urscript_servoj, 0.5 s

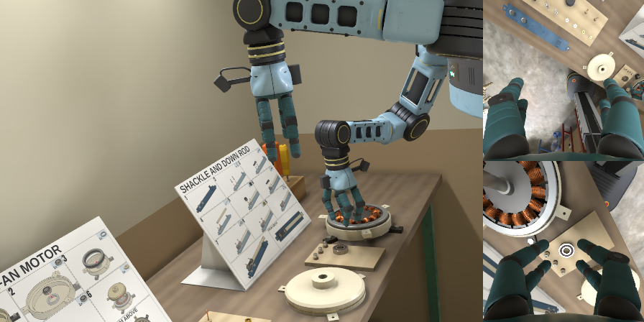R joints 12 28 -34 111 31 -105 -73, 380 -168 100, -3 -1 -100, -41 91 0, 40, tips 18 -28 131, 19 28 131, -19 28 131, -19 -28 131. L joints 112 44 -97 75 -77 101 -59, 543 279 435, 0 0 -100, 0 -100 0, 112, tips 19 66 131, 19 -66 131, -19 -66 131, -19 66 131. Torso joints 826. Base. Camera 598 1224 677, 1 -96 -27, -99 3 -16
servoj([0.2109, 0.4935, -0.6009, 1.9383, 0.5487, -1.8267, -1.2763]) # right
rq_move(163) # right
set_thumb([0.018, -0.028, 0.131]) # right
set_index([0.019, 0.028, 0.131]) # right
set_middle([-0.019, 0.028, 0.131]) # right
set_ring([-0.019, -0.028, 0.131]) # right
servoj([1.9471, 0.7751, -1.6993, 1.3095, -1.3462, 1.7709, -1.0304]) # left
rq_move(0) # left
set_thumb([0.019, 0.066, 0.131]) # left
set_index([0.019, -0.066, 0.131]) # left
set_middle([-0.019, -0.066, 0.131]) # left
set_ring([-0.019, 0.066, 0.131]) # left
set_torso([0.826])
set_base([0.000, 0.000, 0.0000])

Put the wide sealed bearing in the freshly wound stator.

servoj([0.1558, 0.2890, -0.5070, 1.7691, 0.3327, -1.7527, -0.7588]) # right
rq_move(164) # right
set_base([0.000, 0.000, 0.0001])
